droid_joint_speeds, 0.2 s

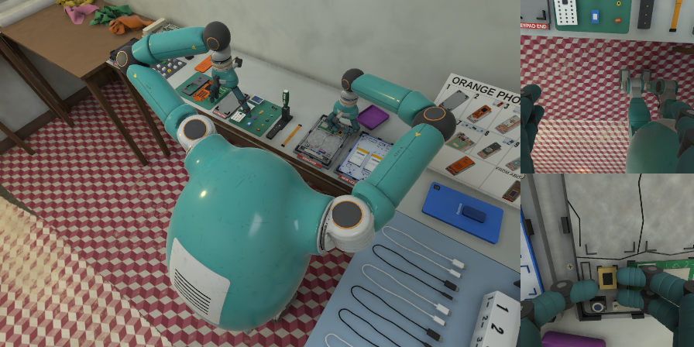R joints 127 42 -93 87 104 -77 -21, 538 -24 15, 0 0 -100, 0 100 0, 16, tips 0 -17 130, 12 16 131, -12 16 131. L joints 129 108 -57 139 -46 104 -22, 277 279 200, 0 0 -100, 0 -100 0, 126, tips 0 75 145, 12 -74 147, -12 -74 147. Torso joints 365. Base. Camera -213 -258 827, 42 38 -82, 59 -80 -6

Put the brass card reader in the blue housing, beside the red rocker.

[-0.01, -0.02, 0.00, -0.02, -0.01, 0.00, 0.00, 0.87, 0.000, 0.000, 0.000, 0.000, 0.000, 0.000, 0.000, 0.000, 0.000, 0.00, 0.00, 0.00, 0.00, 0.00, 0.00, 0.00, 0.00, 0.000, 0.000, 0.000, 0.000, 0.000, 0.000, 0.000, 0.000, 0.000, 0.000, 0.000, 0.000, 0.00]
